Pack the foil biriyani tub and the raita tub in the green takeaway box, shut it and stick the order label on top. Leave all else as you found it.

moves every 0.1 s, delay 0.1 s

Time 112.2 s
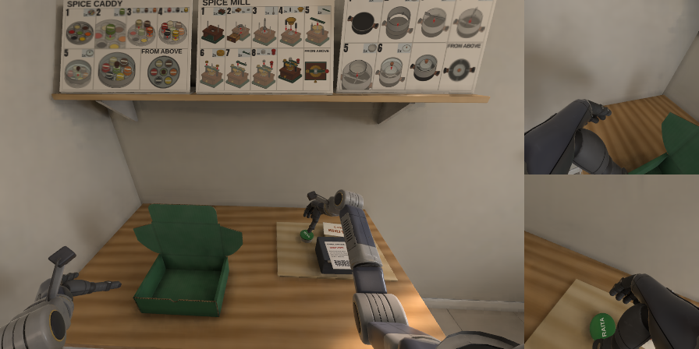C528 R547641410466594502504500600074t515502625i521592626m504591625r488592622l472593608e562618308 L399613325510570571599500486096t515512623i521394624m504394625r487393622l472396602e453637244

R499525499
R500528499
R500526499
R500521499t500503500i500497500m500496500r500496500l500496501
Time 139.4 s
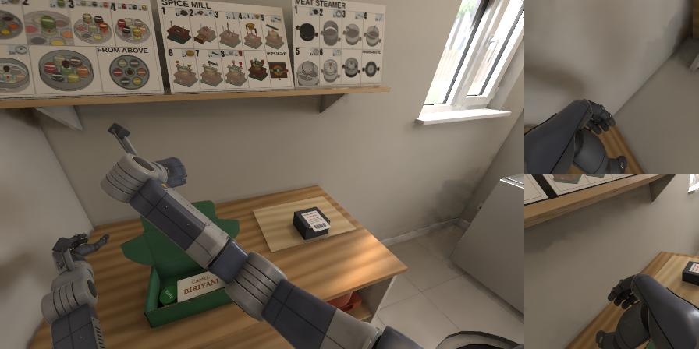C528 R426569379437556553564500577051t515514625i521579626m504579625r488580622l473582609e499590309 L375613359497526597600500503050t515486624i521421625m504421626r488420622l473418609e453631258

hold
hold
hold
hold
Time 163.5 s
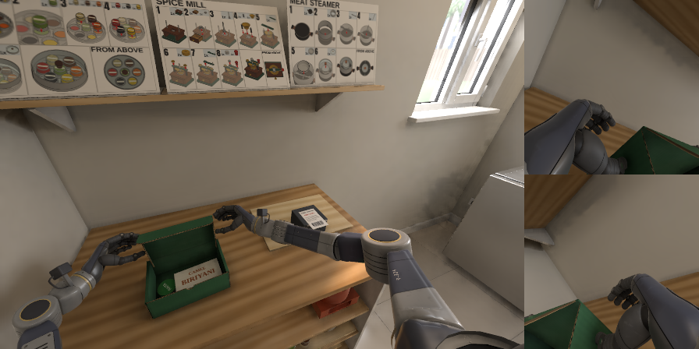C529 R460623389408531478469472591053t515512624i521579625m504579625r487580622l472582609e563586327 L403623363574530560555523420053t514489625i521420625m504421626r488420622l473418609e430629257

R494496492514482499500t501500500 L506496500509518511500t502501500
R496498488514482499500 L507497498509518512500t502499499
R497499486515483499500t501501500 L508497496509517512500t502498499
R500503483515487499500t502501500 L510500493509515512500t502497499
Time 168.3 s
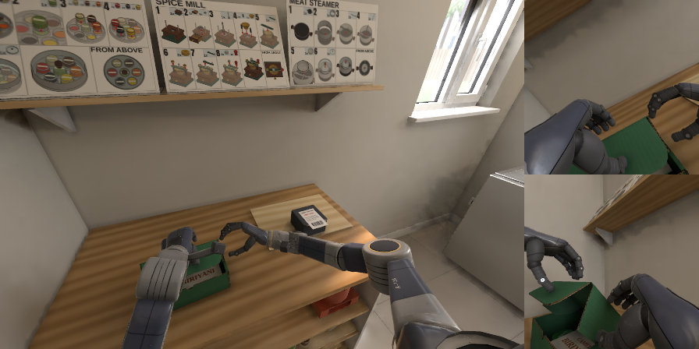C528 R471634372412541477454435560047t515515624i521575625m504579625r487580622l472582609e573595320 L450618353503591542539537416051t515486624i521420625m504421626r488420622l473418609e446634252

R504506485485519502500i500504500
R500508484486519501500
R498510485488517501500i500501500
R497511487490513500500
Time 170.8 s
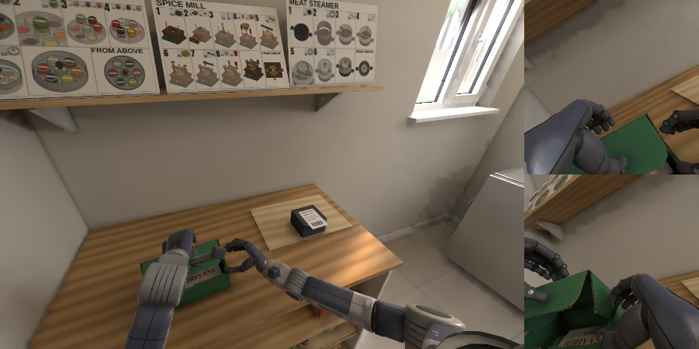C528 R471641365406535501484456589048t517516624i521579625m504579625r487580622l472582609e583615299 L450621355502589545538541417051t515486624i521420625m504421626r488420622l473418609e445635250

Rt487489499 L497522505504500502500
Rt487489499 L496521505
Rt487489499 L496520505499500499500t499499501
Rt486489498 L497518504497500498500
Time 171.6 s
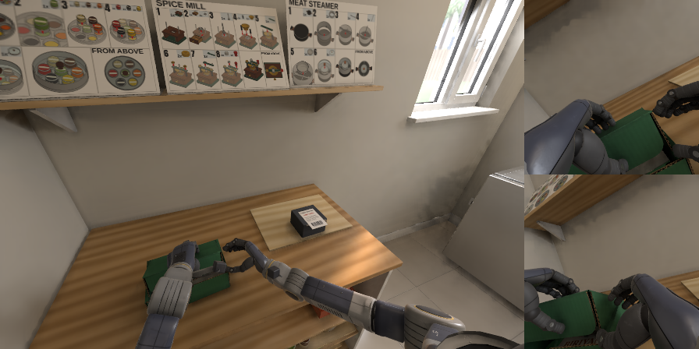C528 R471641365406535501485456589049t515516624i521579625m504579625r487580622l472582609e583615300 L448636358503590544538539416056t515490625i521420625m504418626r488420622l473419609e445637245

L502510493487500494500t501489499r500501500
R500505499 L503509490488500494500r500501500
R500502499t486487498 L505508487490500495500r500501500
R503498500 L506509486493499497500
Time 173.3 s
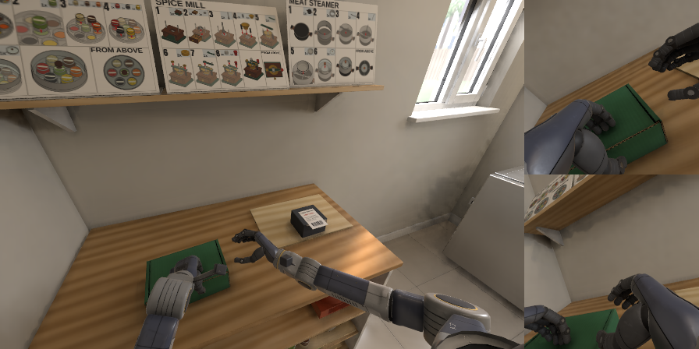C528 R480633367407536501484456588042t515518624i521575625m504575626r487575622l472577609e592606300 L452644348511596524542517411050t515486624i521421625m503421626r488420622l473418609e446637244

R530502509506504495500t500504500m500500499r500495500l500495500 L493476501500502500500m500500499
R540503512509506493500t500500501i500498500m500498500l500498500 L485475502497506501500t500492500i500508500m500506499r500508500l500508500
R549504514511509491500t500501500i500498500m500498500r500498500 L475482504494513502500t500488500i500512500m500505500r500512500l500512500
R553505516514511489500t500506499i500496499m500497500 L467488505492519502500t500492500i500508500m500507500r500508500l500507500
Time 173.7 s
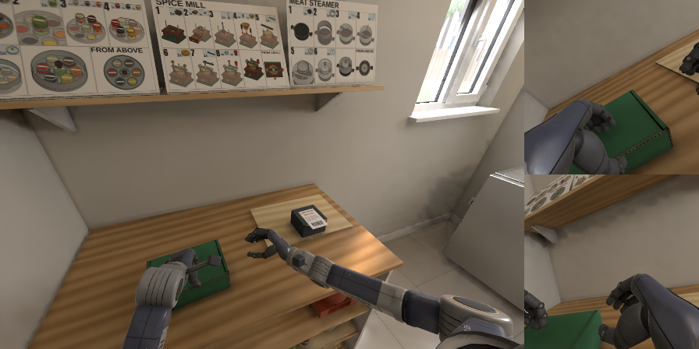C528 R493634372409541509486449585032t515523624i521570625m504571625r488568622l472571609e597604296 L449636349512597522537516409047t515484624i521422625m504424625r488422622l473420609e444635249

R553505516516511487500t500504499i500499500m500499500 L464491506491523502500t501497500i500501500m500501500r500505500l500504500
R554505516516512486500t500507499i500497500m500499500 L464493506490525503500i500503500m500503500r500503500l500502500
R554505516516512487500t500501500i500501500 L464495506490526503500t500498500i500503500m500504500
R554506516517512487500t500498500 L464495506490526503500t500497500l500502500
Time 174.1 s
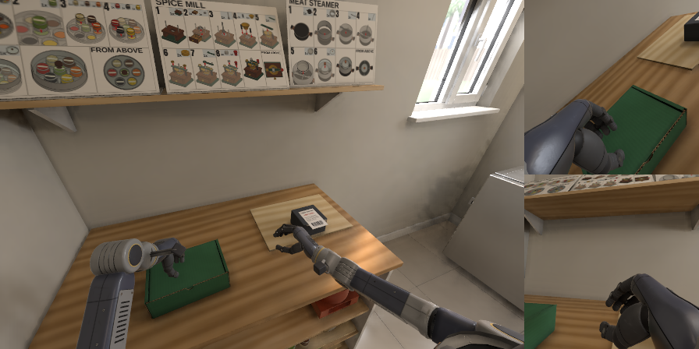C528 R517637381422552535489433574025t515528624i521567625m504568625r488568622l472570609e603606284 L434632351512599504505503400032t515476624i521430625m504429625r488431622l472429609e436628261

R554506517517512487500t500497501i500501500e498509485 L463494506491524503500t500496500m501500500
R553507518515511487500e497508491 L466494505493519503500t500498500m500501500
R552508518514510488500e494509497 L474496503495512502500t500497500i500502500m500501500
R549508517512509491500e494507502 L484498501498506501500t500501500i500499500m500499500
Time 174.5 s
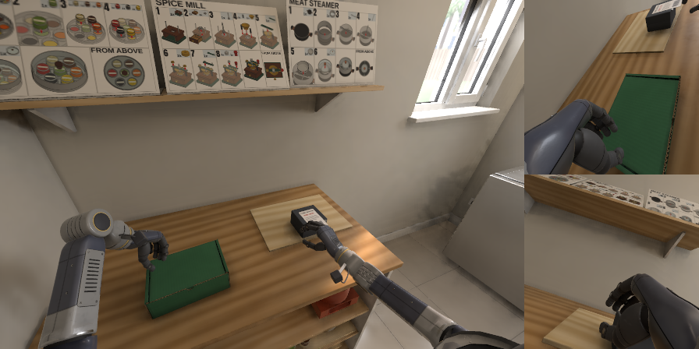C528 R543640390441554561486419557026t515526624i521567625m504567625r488568622l472570609e603610277 L418630353506599486470489405026t515473624i521433625m504432625r488433622l472431609e424615273

R542507515509507493500e495503508 L493498499t500501500i500499500m500500501
R532505511506504496500e496500510 L498499498500500500500t500501500i500499500
R521503508503502498500 Lm500501500
R511501505
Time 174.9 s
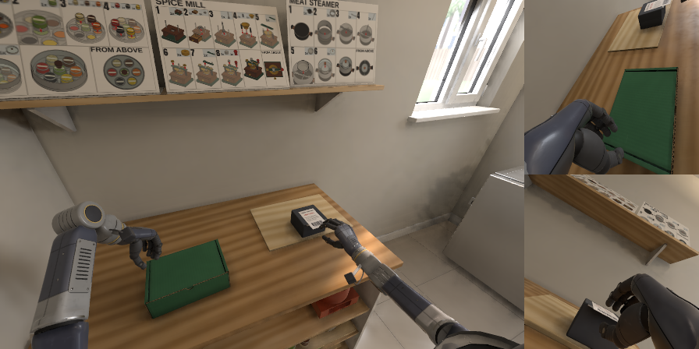C528 R562643398454550574482414547026t515526625i521567625m504567625r488568622l472570609e601612279 L414630354505598483465486408026t515474624i521433625m504432626r488433622l472431609e421611275

R504500501
hold
hold
hold
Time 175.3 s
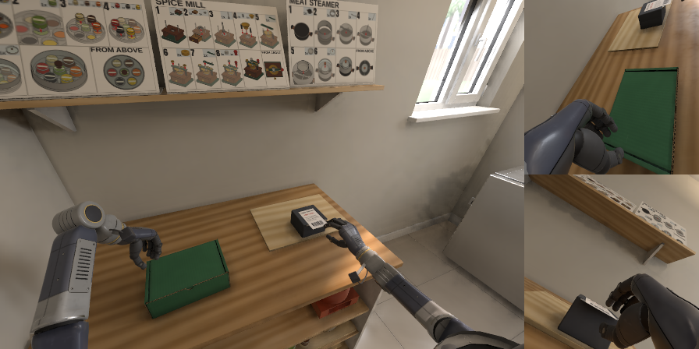C528 R565644399455549574482413546026t515526625i521567625m504567625r488568622l472570609e601611281 L414630354505598483465486407026t515473624i521433625m504433625r488433622l472431609e421611275

hold
hold
R498499499
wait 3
R498499502
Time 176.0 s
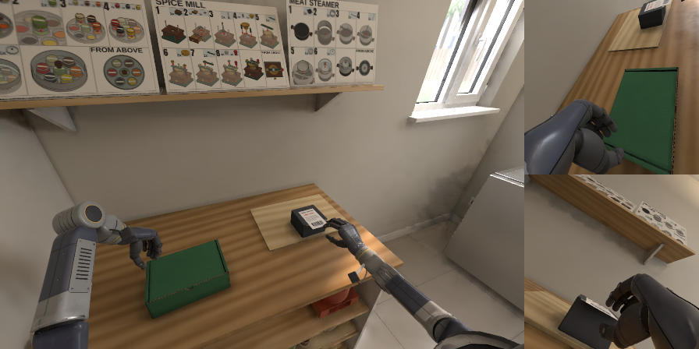C528 R565644399455549574482413546026t515526625i521567625m504567625r488568622l472570609e600611281 L414630354505598483465486407026t515473624i521433625m504433625r488433622l472431609e421611275

R495499506
R492499511
R491500514
R491500514
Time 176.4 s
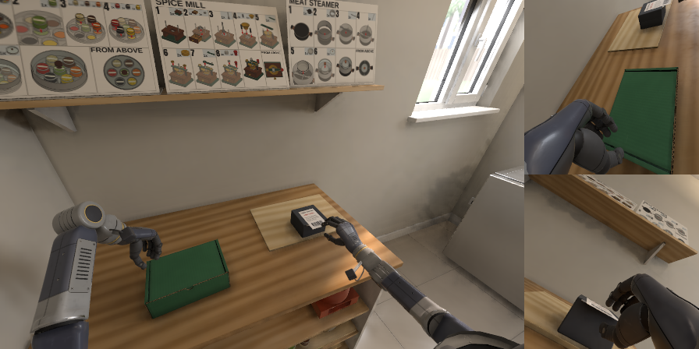C528 R562644403455549574482413546026t515526625i521567625m504567625r488568622l472570609e598611286 L414630354505598483465486407026t515473624i521433625m504433625r488433622l472431609e421611275

R491500513
R493499509 L500499498
R496498504
R499498501
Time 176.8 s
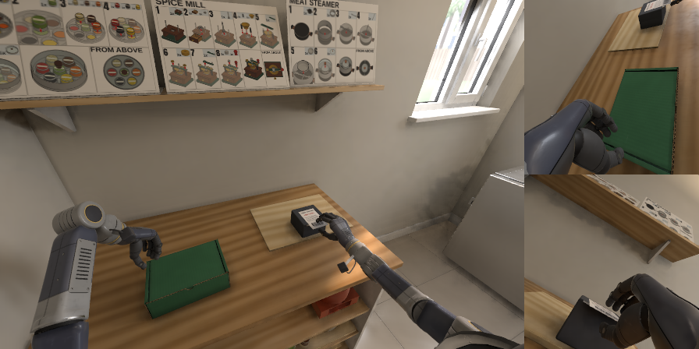C529 R559644408455549574482413546026t515526625i521567625m504567625r488568622l472570609e595611290 L414630353505598483465486407026t515473624i521433625m504433625r488433622l472431609e422611275

hold
hold
Rt500505500i500497500m500496500r500495500l500496500
Rt500506500i500496500m500495500l500495500
Rt500506500i500496500m500495500r500494500l500495500
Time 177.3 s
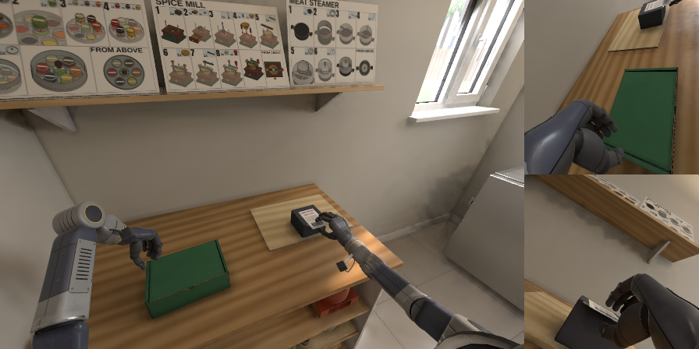C528 R559644409455549574482413546025t515527625i521566625m504567625r488567622l472569609e595611291 L414630353505598483465486407026t515473624i521433625m504433625r488433622l472431609e421611275

Rt500506500i500496500m500495500r500494500l500494500
Rt500505500i500496500m500495500r500494500l500494500
Rt500505500i500496500m500495500r500494500l500494500
Rt500506500i500496500m500495500r500494500l500494500
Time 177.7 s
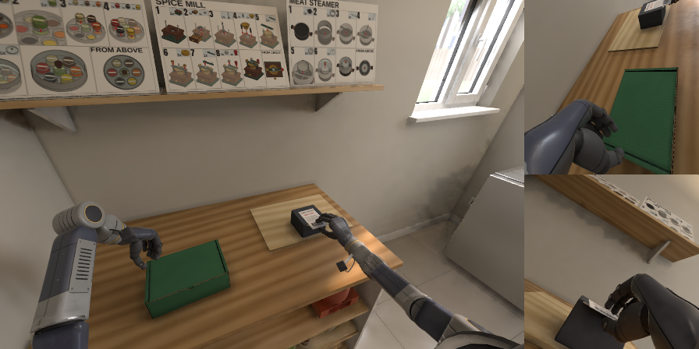C528 R559644409455549574482413546011t515535625i521561625m504560625r487559622l472562609e595611291 L414630354505598483465486407026t515473624i521433625m504433625r488433622l472431609e421611275

Rt500505500i500495500m500495500r500494500l500494500
Rt500506500i500495500m500495500r500498500l500495500
Rt500502499i500495500m500500499r500500499
Ri500495500m500500499
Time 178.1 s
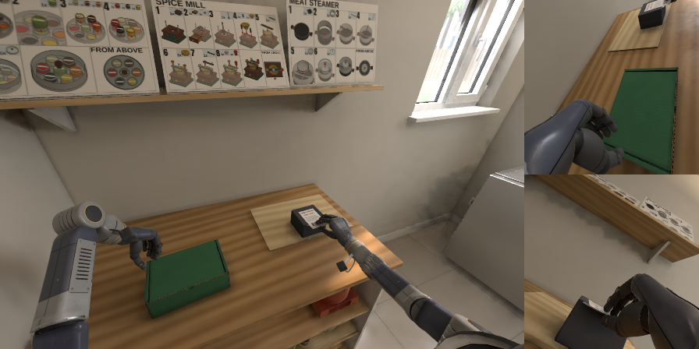C528 R559644409455549574482413546002t515539626i521556625m504555626r487554623l472555610e595611291 L414630354505598483465486407026t515473624i521433625m504433625r488433622l472431609e421611275

Rt500506498i500499500m500497499r500497499l500497500
Rt501511497i500497498m500495499r500498499
Rt501515495i500496497m500494498
R499500499i499494497r501497499
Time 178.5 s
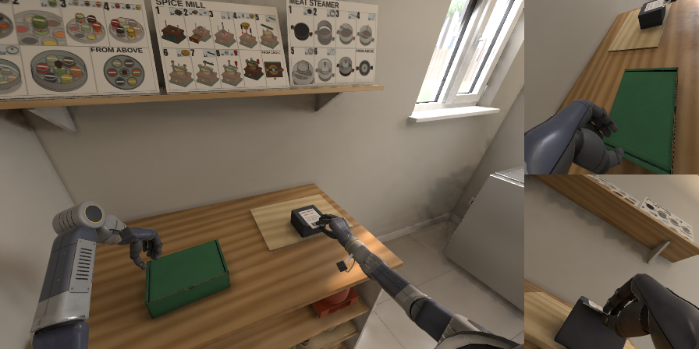C528 R559644409455549574482413546000t515540625i521554626m504555626r487555622l472551610e595611291 L414630354505598483465486407026t515473624i521433625m504433625r488433622l472431609e421611275

Rt501511496
hold
Ri500494498
hold
R499500499
R499496500
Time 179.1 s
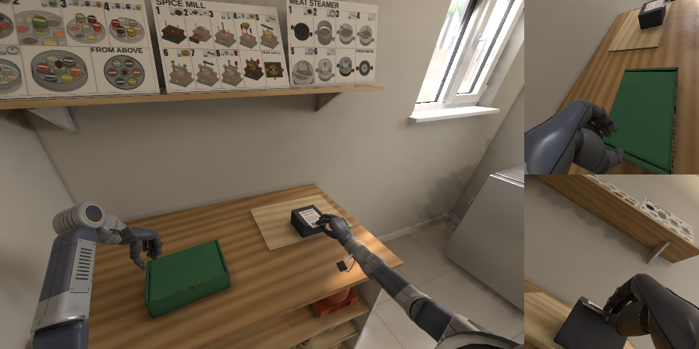C528 R559644409455549575482413546000t515542624i521554625m504555626r487555622l472551610e595611291 L414630354505598483465486407026t515473624i521433625m504433625r488433622l472431609e422611275

R498490502
R497481506 L500500498
R495471509
R494462511 L499500498
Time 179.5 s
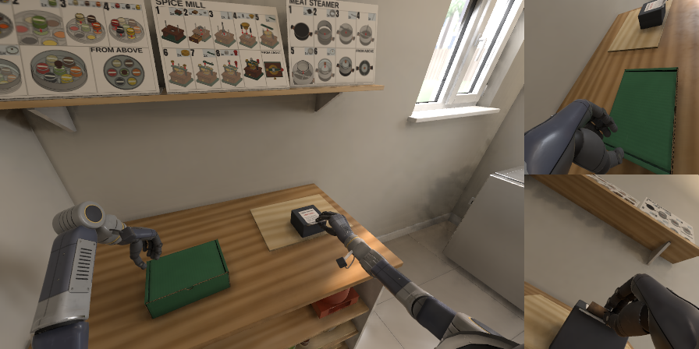C528 R558638411455549574482413546000t515543624i521554625m504554625r488552621l472551610e597608291 L414630353505598483465486407026t515473624i521433625m504433625r488433622l472431609e421611275

R493458511
R489459506
R484464499
R472476489
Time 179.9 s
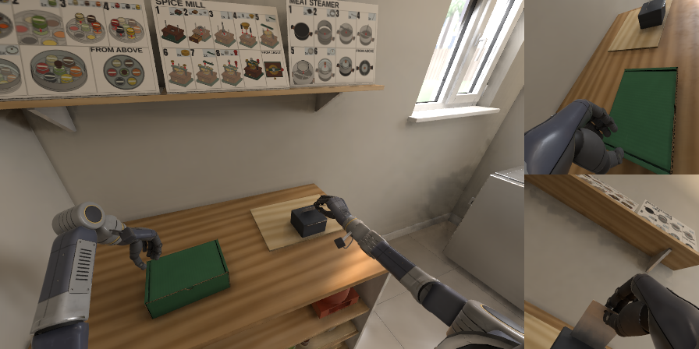C529 R554621415455550574482413547000t515543624i521554625m504554625r488552621l472551610e601602292 L414630353505598483465486407026t515473624i521433625m504433625r488433622l472431609e421612274

R460488480
R452496475t501508497i499493497
R450499474500499500500
R449500474
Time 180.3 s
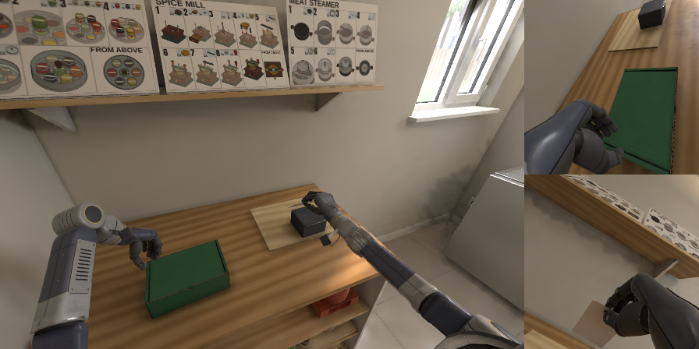C528 R539617408455550574482413547000t515543624i521554625m504554625r488552621l472551610e598610288 L414630353505598483465486407026t515473624i521433625m504433625r488433622l472431609e421612275

R449500474501499500500
R449500474501499500500
R450500474500499500500
R449501474500499500500
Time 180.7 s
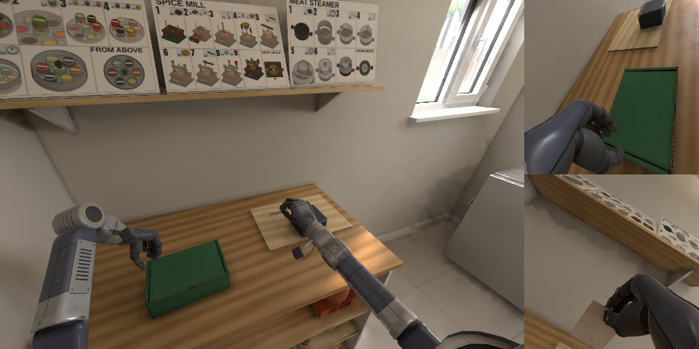C528 R514617396454549574481413546000t515543624i520554625m504554625r488552621l472551610e582627280 L414630353505598483465486407026t515473624i521433625m504433625r488433622l472431609e422611275

R449501474
R449500474500499500500
R451500475
R458501478501499500500
